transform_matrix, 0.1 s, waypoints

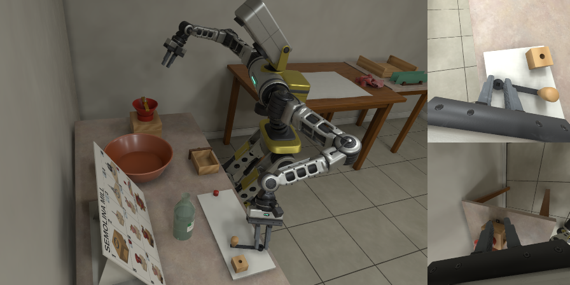R 508 -315 244, 46 25 -86, -75 -40 -52, 22. L 159 646 31, 5 54 -84, 99 -10 0, 21. Base. Camera 472 1246 856, -14 -81 -57, -99 9 12
right matrix: 0.474 -0.754 0.455 0.508 -0.880 -0.404 0.248 -0.315 -0.003 -0.519 -0.855 0.244; gripper: 0.022
left matrix: 0.088 0.995 0.052 0.159 0.835 -0.102 0.541 0.646 0.543 -0.004 -0.840 0.031; gripper: 0.021
base: 0.000 0.000 0.000

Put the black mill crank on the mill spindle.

right matrix: 0.475 -0.755 0.452 0.508 -0.880 -0.404 0.249 -0.315 -0.006 -0.516 -0.856 0.244
left matrix: 0.087 0.995 0.053 0.168 0.835 -0.102 0.540 0.635 0.543 -0.003 -0.840 0.071; gripper: 0.000
